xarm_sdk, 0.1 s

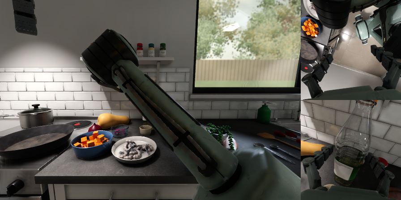R 673 -591 138, 83 -53 -18, -54 -84 0, 106. L 355 -58 374, 0 0 -100, -99 15 0, 116. Camera 133 -66 292, 70 -70 -13, -71 -71 0
right.set_servo_cartesian([673.1, -591.5, 138.2, 178.6, -79.9, -31.0])
right.set_gripper_position(775)
left.set_servo_cartesian([355.0, -57.7, 373.8, -179.9, 0.0, -98.6])
left.set_gripper_position(850)

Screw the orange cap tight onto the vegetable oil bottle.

right.set_servo_cartesian([673.1, -591.2, 138.4, 178.7, -79.9, -31.1])
right.set_gripper_position(519)
